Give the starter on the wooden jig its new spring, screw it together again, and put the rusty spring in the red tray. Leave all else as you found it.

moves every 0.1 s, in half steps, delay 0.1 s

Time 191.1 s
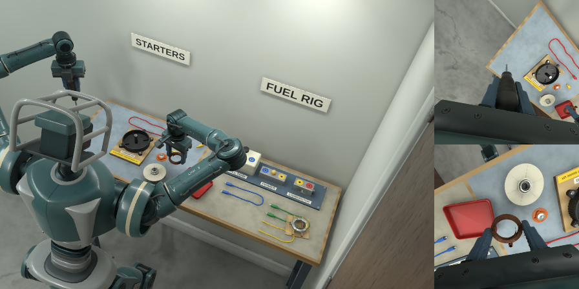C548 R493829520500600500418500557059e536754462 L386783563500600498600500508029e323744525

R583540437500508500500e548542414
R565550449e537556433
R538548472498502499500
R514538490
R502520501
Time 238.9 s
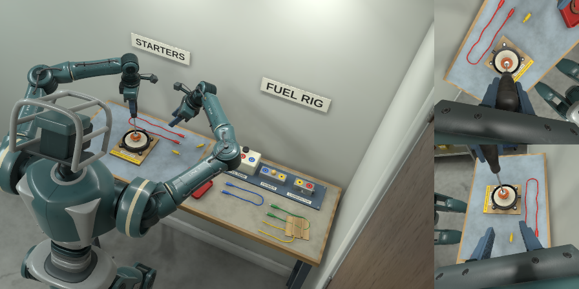C548 R481802552443582509515500599049e531762475 L443798559499600500481500402029e371752539

L501504503503612499500e495510504
L499504502503614499500
L501504503503612499500
L501504503503612499500e497512505
L501504503503614499500
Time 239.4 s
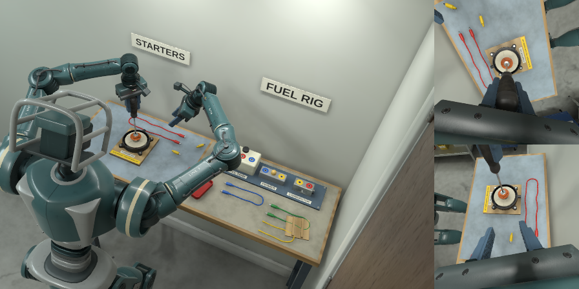C548 R481802552443582509515500599049e531762475 L443798559499600501408500462029e371755540

L501504503503614499500
L501504503503612499500e498512503
L501504503503610499500
L502504501503614499500
L501504503503606499500e498508503
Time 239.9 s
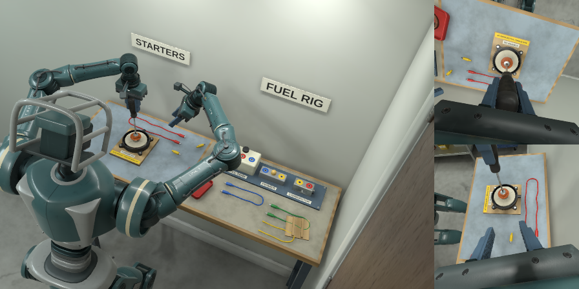C548 R482802552443582509515500599049e532762475 L443798559501600501417500556029e371758541

L499496502501560498500
L499490502501506498500
L500488500500452500500
L500494500500414500500
L500500500500396500500e501488496
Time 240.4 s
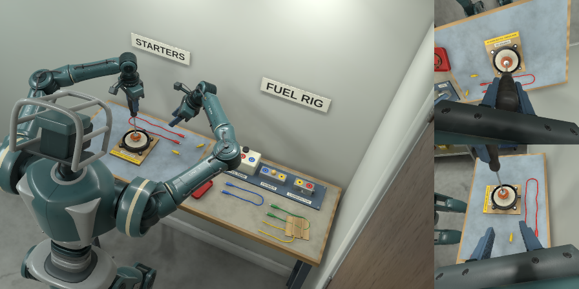C548 R481802552443582509515500599049e531762475 L443797559501600501431500573029e371757541

L499500502500390500500
L500498500498390499500
L500500500497390501500e503486495
L500500500497392501500
L500498500500392500500
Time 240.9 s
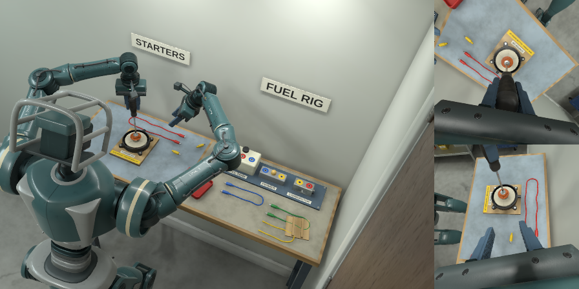C548 R481802552443582509515500599049e531762475 L443797560500600501403500476029e371754540

L501500498500390500500e501488496
L498500499498390499500
L500500500498392499500e502486494
L500500500497392501500
L500500500497392501500
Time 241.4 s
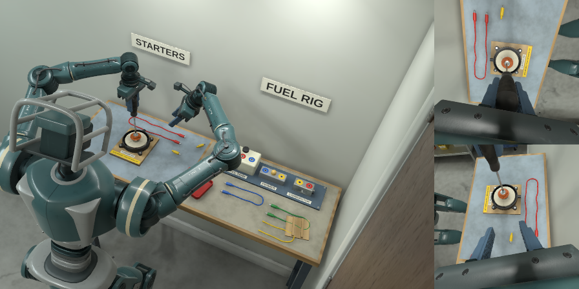C548 R481803552443582509515500599049e531762475 L443797559499600501466500406029e372751538

L498500499500392500500e499484494
L498498499500390500500
L501498498498390499500
L500500500497392501500e502486494
L500500500497392501500
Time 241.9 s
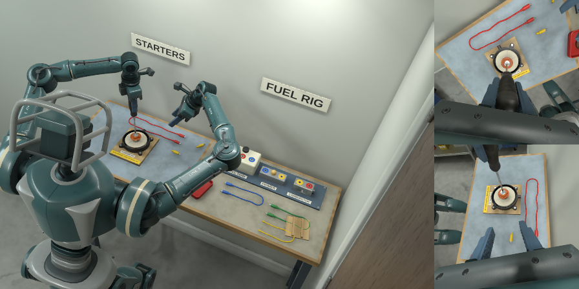C548 R481802552443582509515500599049e531762475 L443797559499600499552500414029e372748538

L500498500500392500500
L500500500500392500500e499482490
L500500500500392500500
L501500498497390501500
L501500498497390501500e502480489
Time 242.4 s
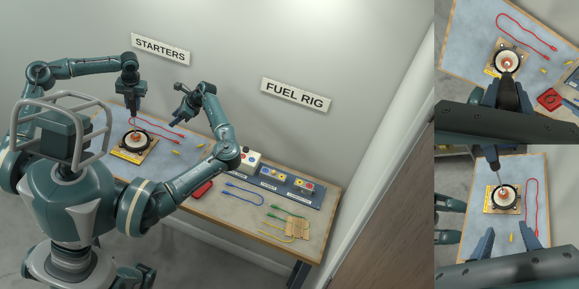C548 R482802552443582509515500599049e531762475 L443797559500600499600500504029e372743535

L500502500500398500500
L500506500500434500500
L500512500
L500510500
L500506500
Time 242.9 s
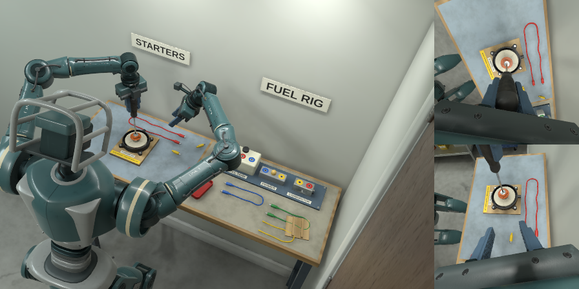C548 R482802552443582509515500599049e531762475 L443798559501600499580500559029e372741534

hold
hold
L500506500500544500500
L500506500502590501500e499516509
L500506500502610501500
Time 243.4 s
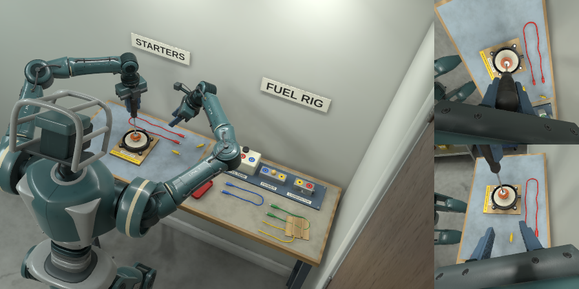C548 R481802552443582509515500599049e531762475 L443798559501600499591500542029e372742535

L499506502500612500500e499518509
L499506502500612500500
L497506501500612500500
L499506502502612501500e499518509
L499506502502614501500
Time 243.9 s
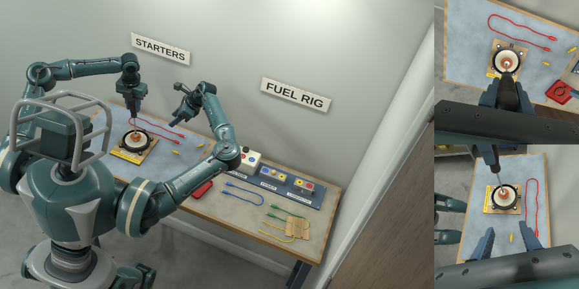C548 R482802552443582509515500599049e532762475 L443798559499600499586500448029e372747537

L499506502502614501500e501514506
L499506502503614499500
L499506502501614498500
L499506502500614500500e498516506
L501506503502612501500
